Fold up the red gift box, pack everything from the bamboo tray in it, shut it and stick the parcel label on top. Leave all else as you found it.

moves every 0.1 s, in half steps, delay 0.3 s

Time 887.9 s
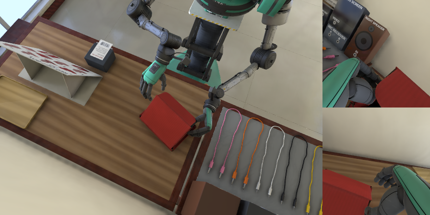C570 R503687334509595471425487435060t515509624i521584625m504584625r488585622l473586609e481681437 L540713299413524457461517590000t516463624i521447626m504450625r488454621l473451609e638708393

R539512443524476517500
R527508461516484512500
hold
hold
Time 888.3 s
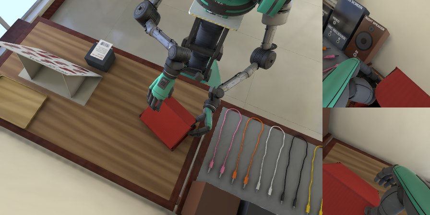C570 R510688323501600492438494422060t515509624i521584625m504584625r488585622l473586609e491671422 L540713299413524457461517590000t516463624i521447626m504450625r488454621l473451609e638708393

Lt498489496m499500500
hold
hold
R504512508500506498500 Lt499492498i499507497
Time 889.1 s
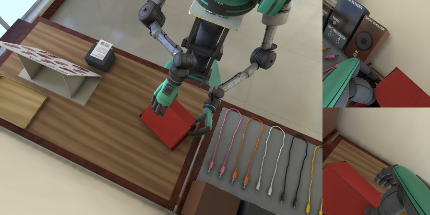C570 R513690321498600497440497420060t515509624i521584625m504584625r488585622l473586609e496668417 L540713299413524458461517590000t516463624i521447626m503450626r488454621l473451609e638708393

R509528522504516498500 L504498502t500502500i500498500m500497500r500497500l500497500
R506518514 L524494513t499506500i500493500m500492500r500493500l499493500
R502510508502504500500m499499500 L549492523t499508500i500490500m500488500r500487500l499488500
L563490522500502498500t499507500m501490500r500489500l500490500
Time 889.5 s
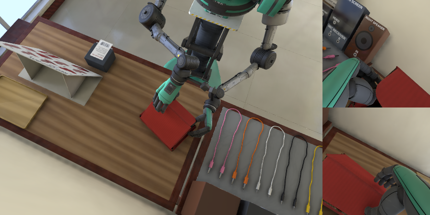C570 R515696326500600499431499428060t515509624i521584625m504584625r488585622l473586609e497672419 L540713299413524458461517590004t516465624i521445626m503448625r488451621l473449609e638708393

Ri499499501 L566488510502504496500t500505500i500496500r500490500l500492500
L558486499504508492500t500501500l500495500e574464480
Ri499498501e496494500 L544486489504514488500t500498500i500500499l500496500e569448464
Ri500498500m500498500 L526486485506520482500t500496500r499499500e559432446
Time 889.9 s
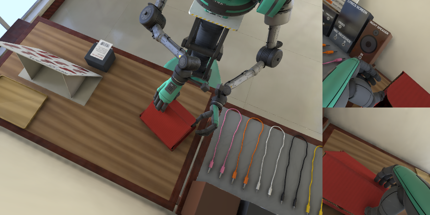C570 R515697327500600499429499430060t515509624i521585625m504585625r488585622l473586609e497674419 L549712302413525458462517591023t515473625i521435626m504436625r488439621l472437609e646708396

L512486482507524478500e546418437
L502488482509526474500e536406431
L498490482509528472500
Ri500498500 L496490484511528472500
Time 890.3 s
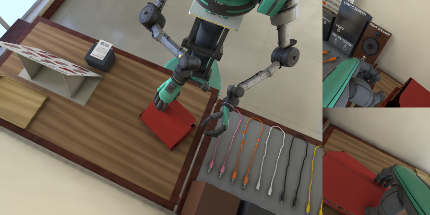C570 R515697327500600499429499430060t515509624i521584626m504584625r488585622l473586609e497673419 L557710301412535468472517595022t515472625i521435625m504435625r488435621l473433609e660699390

L494490484511528472500
L494488482511528470500
L494490482509530470500
Rm501499501 L494490482509528472500
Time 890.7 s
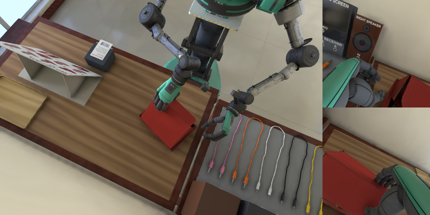C570 R515697327500600500429499430059t515509624i521584626m504584625r488585622l473586609e497673419 L557708298416552487493513599020t515471625i521435625m504435625r487435621l473433609e665680377

Ri500498499 L494492484507526472500e461424467
L488494486503528472500e457462477
Ri500499499m500499500 L480498491501532474500
L470502495497534478500
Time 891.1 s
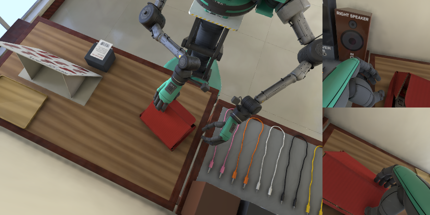C570 R515697327500600500429499430059t515509624i521584626m504584626r488585622l473586609e497673419 L556708295426567506513506599020t515471625i521435625m504435625r487435621l473433609e661660367

L466508497493534480500
Ri500500501 L462510499492534482500
L460512499490534482500
Rm500499499 L460510499490536482500
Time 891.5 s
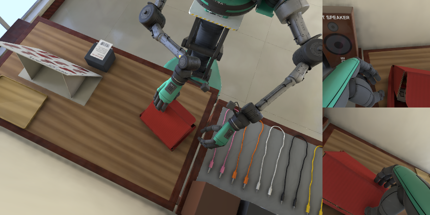C570 R515697327499600500429499430059t515509624i521583625m504584626r488585622l473586609e497673419 L552708293441578520535502594020t515471625i521435625m504435625r487435621l473433609e652656363

L460512499490536482500
L460512499490534482500
Rm500499500 L460512499488532482500
L472506501492522488500
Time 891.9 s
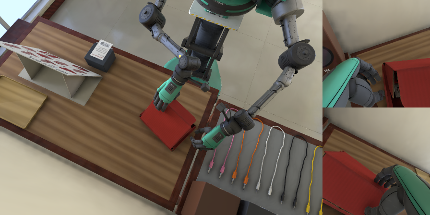C570 R515697327500600500429499430059t515509624i521584625m504584625r488585622l473586609e497673419 L545710293457586528557502582020t515471625i521435625m504435625r487435621l473433609e639659361

L488502500496510494500
hold
hold
hold
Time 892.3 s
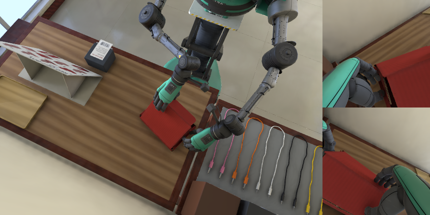C570 R515697327500600500429499430059t515509624i521583626m504584625r488585622l473586609e497673419 L539712293471591530571500570020t515471625i521435625m504435625r487435621l473433609e622659361

L500510500t500494500i500504500m500505500r500504500l500505500
L498522498
L498530498i500504500m500505500r500504500l500505500
Rm499499500 L498528498t500495500i500504500m500506500r500504500l500505500
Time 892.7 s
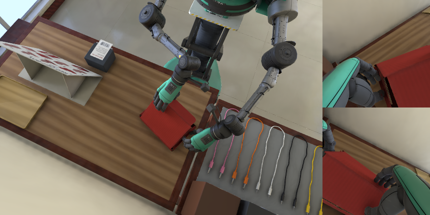C570 R515697327500600500429499430059t515509624i521584626m504584625r488585622l473586609e497673419 L539712293472591529572500570020t515471625i521435625m504436625r487435621l473433609e621659361

L500526496t500495500i500504500m500505500r500504500l500505500
R502502502498500502500 L498524496t500495500i500504500m500506500r500504500l500505500
R502506502490500510500i500500499 L498518498t499495500i500504500m500506500r500505500l500505500
R504510502481500521500 Lt498493499i500504500r500505500l500505500
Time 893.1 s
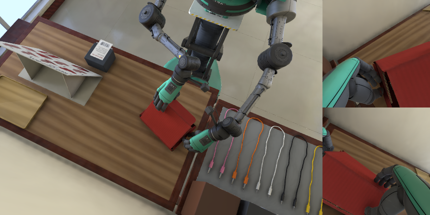C570 R515697327500600500429499430059t515509624i521584626m504584625r488585622l473586609e497673419 L539718292472591529572500570007t515464625i521441625m504443626r487441621l472440609e619662362

R504514502475500527500m501499500 Li500505500r500505500
R504516502473500529500 Lt497495499i500505500
R504518502473500527500i500500501 Lt498492497i500501499m500501499
R504518502475500525500 Lt498488496i500502498m500502498
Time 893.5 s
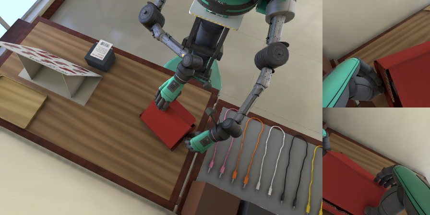C570 R516698327493599493429490430060t515509624i521584625m503584625r488585622l473586609e496675421 L539718292471591529571500570000t518462626i521445625m504449626r487446621l472445609e616662363

R502522500480500519500 Lt498485495i499503498m500502498
R498524496486500514500i500499500 Lt499485495i499505498m500502499
R494528494492500508500
R492532494t501501500i500499500
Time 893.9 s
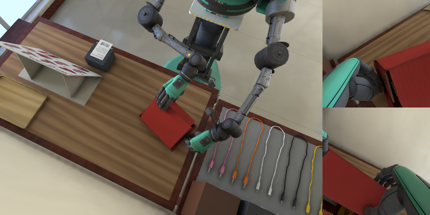C570 R516701328473592473434461436060t515509624i521585625m504584625r488585622l473586609e494679424 L539719292471591529571500570000t517459625i521447625m504451624r487449621l473447609e616662363

R492536494
R496536494i500499500e502506500
R498538498
R498534498
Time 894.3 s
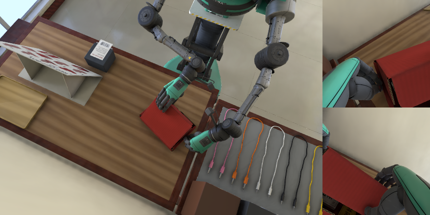C570 R515706327468589468436455438060t515509624i521584625m504584625r488585622l473586609e494681426 L539719292471591529571500570000t517457624i521447625m504452624r487449621l473447609e616663363

R498526498i500498500
hold
Rt500503500
Rm500499501
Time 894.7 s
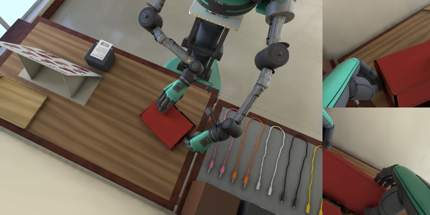C570 R516711327468589468436454438061t515508624i521584625m504584625r488585622l473586609e494683426 L539719292471591529571500570000t517457624i521447625m504452624r487449621l473447609e616663362

hold
R496502498508502492500t500503500
R498496502518502482500t500504500
R502490504527500473500
R504490506529500471500
R508496508529500471500m499497499
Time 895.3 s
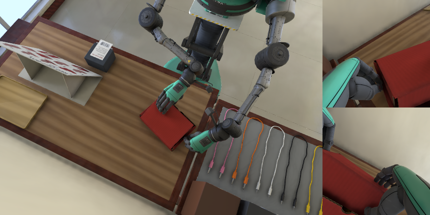C570 R516712327469590469435456438060t515509624i521584625m504584626r488585622l473586609e495683426 L539719292471591529571501570000t517457624i521447625m504452624r487449621l473447609e616663362

R512502512525500473500t500499500
R514508512521500477500t500498500
R512516512516500484500m500495499e504498498
R510522512512500488500i500501500e502502500
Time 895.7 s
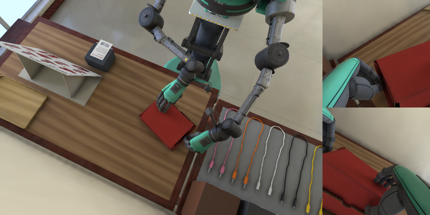C570 R517710329486598486430480432058t515512624i521584625m504586626r488585622l473586609e496682424 L539719292471591529571500570000t517457624i520447625m504452624r487449621l473447609e616663362

R510524512t500499500e500506504
R510526510504500496500
R508524508
R506520506m501499500
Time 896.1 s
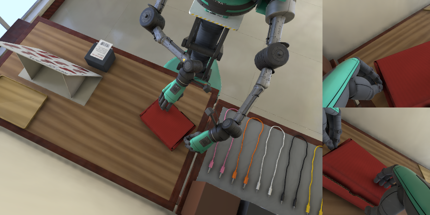C570 R521713332498600497428497430058t515511624i521583625m503584625r488585622l473586609e497681424 L539719292471591529571500570000t517457624i520447625m504452624r487449621l473447609e616663362

hold
Ri500498500m500502501
hold
Ri500497500
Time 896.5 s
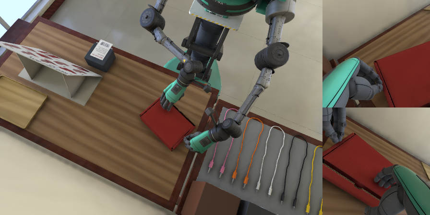C570 R523717334499600499428499430058t515510624i521585625m504581625r488585622l473586609e497683425 L539719292471591529571500570000t517457624i520447625m504452624r487449621l473447609e616663362

Rm500502500
R498506498i500499500m500503500
R500508500i500501500
R500510500
R500508500
R500508500
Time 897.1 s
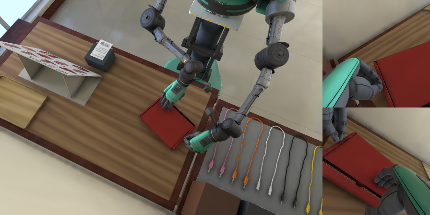C570 R523717334499600499428499430058t515510624i521583625m504583625r488585622l473586609e497684425 L539719292471591529571500570000t517457624i520447625m504452624r487449621l473447609e616663362

Rm500501501
Ri500499500
Rm500500501
Ri500498500
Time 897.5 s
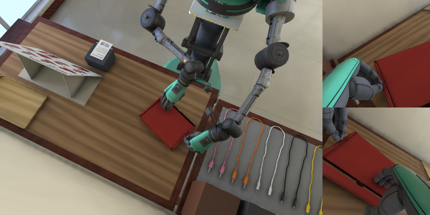C570 R523718335499600498428498430059t515510624i521585625m504585625r488585622l473586609e497684425 L539719292471591529571501570000t517457624i520447625m504452624r487449621l473447609e616663362

R498502498m500499501
R498494498
R498486498
R498478498i500501500m500499500
R498476498
R498476496m500500499
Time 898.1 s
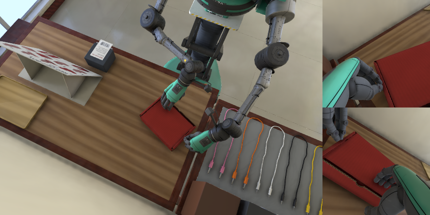C570 R523717335499600499428499430059t515510624i521583625m504585626r488585622l473586609e497684425 L539719292471591529571500570000t517457624i520447625m504452624r487449621l473447609e616663362

R498482496
hold
hold
hold
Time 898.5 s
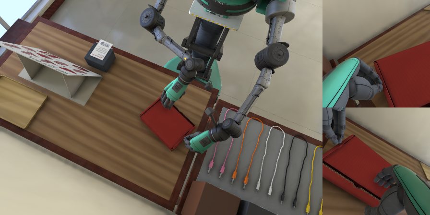C570 R523713335499600499428499430059t515510624i521584625m504584626r488585622l473586609e497682424 L539719292471591529571500570000t517457624i520447625m504452624r487449621l473447609e616663362

hold
hold
hold
R496504496
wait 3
R477480525496498502500t500506500i500494500m500495500r500494500l500494500 L500484504498502498500
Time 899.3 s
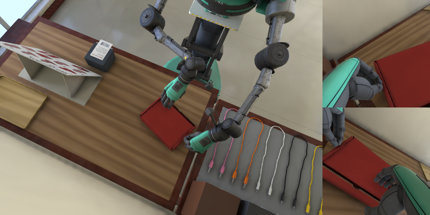C570 R523712335500600499428499430059t515510624i521584625m504584625r488585622l473586609e497682424 L539719292471591529571500570000t517457624i520447625m504452624r487449621l473447609e616663362

R453462549490494502500t500511500i500489500m500489500r500489500 L506458508496504496500
R430456562480488505500t500504500i500498500m500499500r500494500l500495500e412504576 L512442512494506494500i500506498e552464485
R424464562474484507500t500508499i500497500m500499500r500495500l500495500e410502592 L518448518492508490500t500489496
R415476558470482509500t500502500i500497500m500497500r500497500l500495500e413500610 L525462519492510490500
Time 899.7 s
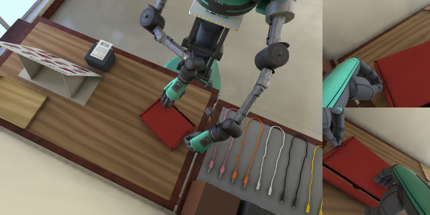C570 R523712335500600499428499430059t515510624i521584625m504584625r488585622l473586609e495682425 L539719292471591529571500570000t517457624i520447625m504452624r487449621l473447609e617662362

R411482550468480509500t500503500m500495500e419494624 L527474519492510490500
R409486546466480509500i500496500m500495500e427482634 L528480517492510490500
R409488548466480511500t500502500i500499500m500501500 L527478519490510488500
R409488550466480511500t500507499i500497500m500499500 L527476519490512488500
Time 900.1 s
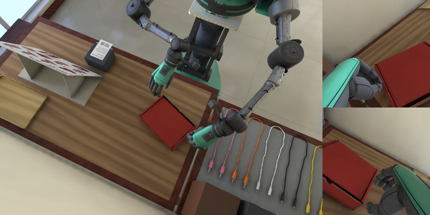C570 R507704347496598481436483425042t515520624i521576625m504578625r488575622l473577609e478683443 L542709295478594525575500566000t516455624i521446625m504452624r487449621l473447609e627656360

R407486548466480509500t500501500i500499500 L527478521490512488500
R407486548464480509500t500504500i500497500m500497500 L527478519490510490500
R409488546464480509500t500497500i500501500m500499500 L527480519492510490500
R417488544468480509500t500497500m500499500 L526480517492510490500
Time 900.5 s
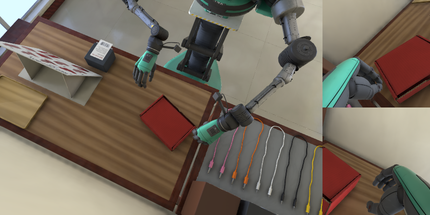C570 R489701355493591459449461423036t515522624i521573625m504575625r488573622l473576609e465678470 L548705298487597520580498560000t516455624i521446625m504452624r487449621l473447609e635652359

R421490538470482509500 L524482515492510490500
R443494529478486507500 L516486512494506492500
R472500517 L508494506
hold
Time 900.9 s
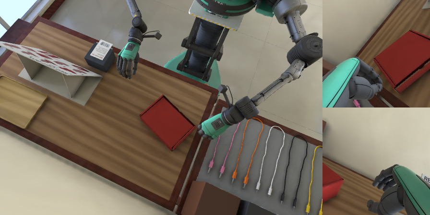C570 R471697364494578438463440429035t515522624i521572625m504573625r488573622l473576609e461665494 L554701302495599514583496555000t516455624i521446625m504452624r487449621l473447609e642648360

R498500498500500500500
hold
hold
hold
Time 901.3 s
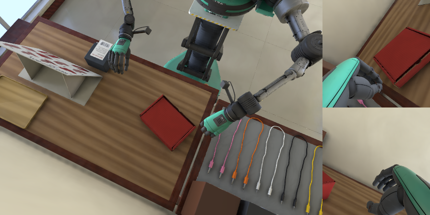C570 R464696368496572430469433433036t515521624i521572625m504573625r488573622l473576609e461659499 L556699303499599511585495553000t516455624i521446625m504452624r487449621l473447609e644647360

hold
R502498500
R504496502
hold
hold
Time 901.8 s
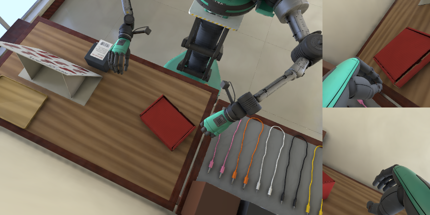C570 R463696368496572430469433433036t515521624i521572625m504573625r488573622l473576609e461659499 L556699303499599512585495553000t516455624i521446625m504452624r487449621l473447609e644647360

hold
B499499499
B496496499
B491491500
B485484501
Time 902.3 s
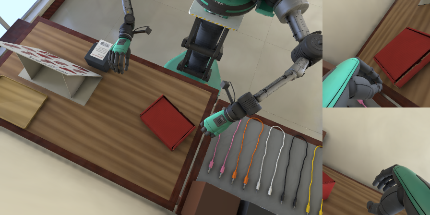C570 R464696368496572430469433433036t515521624i521572625m504573625r488573622l473576609e461659500 L556699303499599512585495553000t516455624i521446625m504452624r487449621l473447609e644647360

R498498506 B479478501
B474473500
B470469500
B467465501
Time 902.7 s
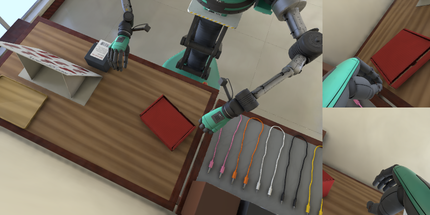C570 R462696373496572431469433432036t515521624i521572625m504573625r488573622l473576609e460659504 L554700308499599512585495553000t516455624i521446625m504452624r487449621l473447609e642647364

B464462501
B462460501
B460459500
B460459501
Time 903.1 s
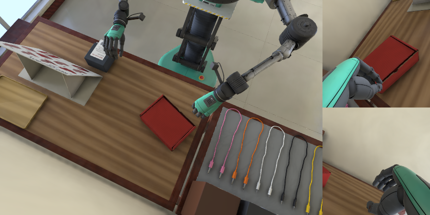C570 R455696389496572430469433433036t515521624i521572625m504573625r488573622l473576609e454659519 L548699325499599512585495553000t516455624i521446625m504452624r487449621l473447609e636647380

B461460501
B463461501
B465464500
B468467500
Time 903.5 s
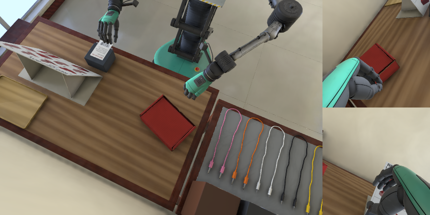C570 R447696411496572430469433433036t515521624i521572625m504573625r488573622l473576609e445659540 L540699346499599511585495553000t516455624i521446625m504452624r487449621l473447609e628647401

B472472501
B477476501
B483482500
B489488500
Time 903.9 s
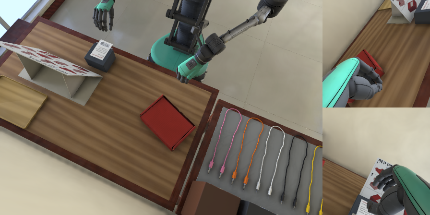C570 R440696429496572430469433433036t515521624i521572625m504573625r488573622l473576609e438659558 L533699365499599511585495553000t516455624i521446625m504452624r487449621l473447609e621647420

B494494500
hold
hold
hold
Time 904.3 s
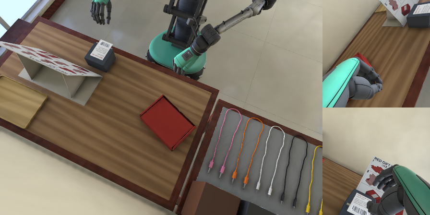C570 R437696437497571430469433433036t515521624i521572625m504573625r488573622l473576609e434659568 L529699373499599511584495553000t516455624i521446625m504452624r487449621l473447609e617647430

hold
hold
R502528500488500506500
R502558498476500511500e524586505
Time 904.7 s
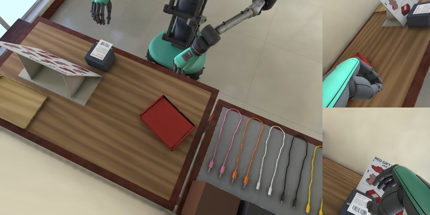C570 R437696437496572430469433432036t515521624i521572625m504573625r488573622l473576609e434659569 L530699373499599512584495553000t516455624i521446625m504452624r487449621l473447609e617647430

R504578498470498513500e544626509
R498578500468500513500e554622507
R498574500470500513500e550598493
R502570496472500513500e537572479
